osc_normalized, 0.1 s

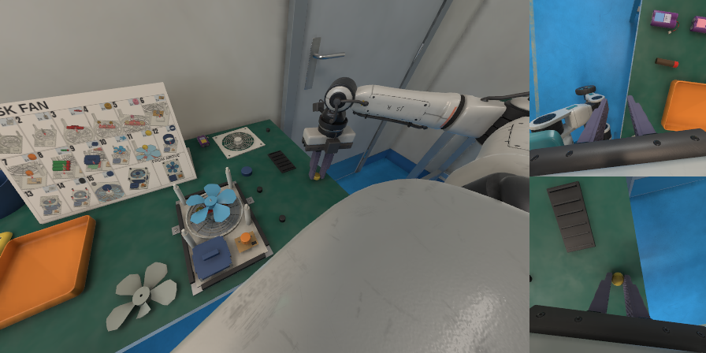R 322 -461 24, 0 0 -100, -59 -81 0, 24. L 316 327 135, -1 0 -100, 100 1 -1, 40. Base. Head -42 46. Camera 130 -54 443, 52 -46 -72, -67 -74 0

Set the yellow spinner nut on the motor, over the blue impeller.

[0.019, 0.058, 0.125, 0.001, -0.001, 0.116, 1.00, 0.000, 0.000, 0.000, 0.000, 0.000, 0.000, 0.38, 0.000, 0.000, 0.000, 0.000, 0.000]
